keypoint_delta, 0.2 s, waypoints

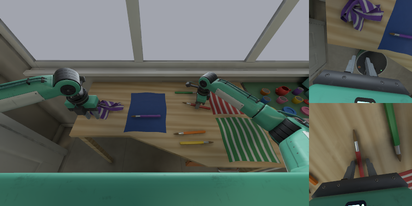R 277 641 484, 0 100 0, 27 0 96, 34. L -283 485 300, 0 100 0, 100 0 0, 30. Base. Head 0 52. Camera 1396, 0 79 61, 100 0 0

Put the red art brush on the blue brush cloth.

R500500501501499503499500494 L501500500498500500498500500 B500499500 E499500
